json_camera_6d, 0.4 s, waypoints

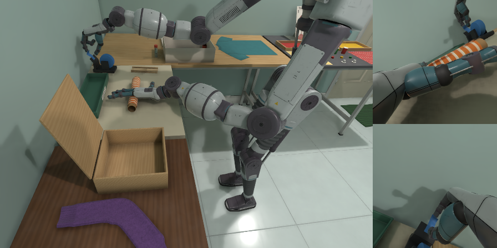R -539 -419 1205, -32 72 62, -95 -25 -21, 16, tips 22 33 153, 23 84 155, 8 55 93. L -266 -82 1090, -52 64 56, 85 33 41, 119, tips 155 -9 50, 37 -177 119, 6 -190 125. Base. Camera 1384, 6 -77 -64
{"right": {"position": [-0.539, -0.419, 1.205], "rotation": [-0.003, 0.650, -0.760, -0.947, -0.247, -0.207], "gripper": 0.016, "thumb": [0.022, 0.033, 0.153], "index": [0.023, 0.084, 0.155], "middle": [0.008, 0.055, 0.093]}, "left": {"position": [-0.266, -0.082, 1.090], "rotation": [-0.078, -0.692, 0.718, 0.851, 0.329, 0.409], "gripper": 0.119, "thumb": [0.155, -0.009, 0.050], "index": [0.037, -0.177, 0.119], "middle": [0.006, -0.190, 0.125]}, "base": [0.000, 0.000, 0.000]}

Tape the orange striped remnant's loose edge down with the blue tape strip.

{"right": {"position": [-0.538, -0.423, 1.204], "rotation": [-0.003, 0.650, -0.760, -0.947, -0.247, -0.207], "gripper": 0.009, "thumb": [0.022, 0.038, 0.153], "index": [0.024, 0.080, 0.155], "middle": [0.008, 0.055, 0.093]}, "left": {"position": [-0.265, -0.080, 1.091], "rotation": [-0.077, -0.693, 0.717, 0.851, 0.329, 0.409], "gripper": 0.119, "thumb": [0.155, -0.009, 0.050], "index": [0.038, -0.178, 0.119], "middle": [0.006, -0.190, 0.125]}, "base": [0.000, 0.000, 0.000]}
